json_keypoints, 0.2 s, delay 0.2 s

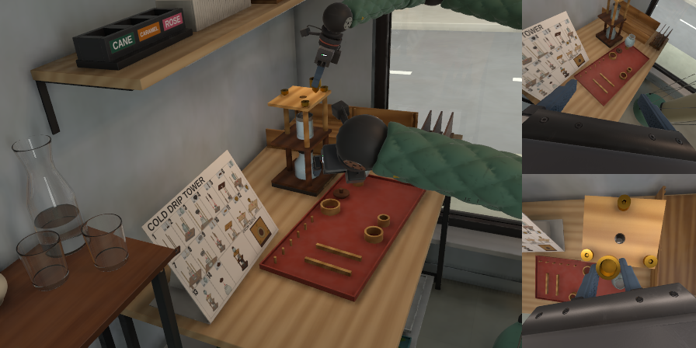R 889 -166 388, 33 -2 -94, -4 -100 0, 37. L 760 486 432, 17 -75 -64, -97 -22 0, 110. Camera 710 1385 927, 21 -85 -49, -98 -20 -9
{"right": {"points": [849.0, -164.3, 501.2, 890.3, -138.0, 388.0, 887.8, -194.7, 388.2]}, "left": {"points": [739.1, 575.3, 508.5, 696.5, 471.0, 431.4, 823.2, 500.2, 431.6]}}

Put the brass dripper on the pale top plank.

{"right": {"points": [894.6, -203.2, 496.9, 933.3, -176.3, 383.9, 937.1, -225.0, 384.2]}, "left": {"points": [739.5, 575.5, 508.2, 696.8, 471.3, 431.2, 823.5, 500.4, 431.2]}}
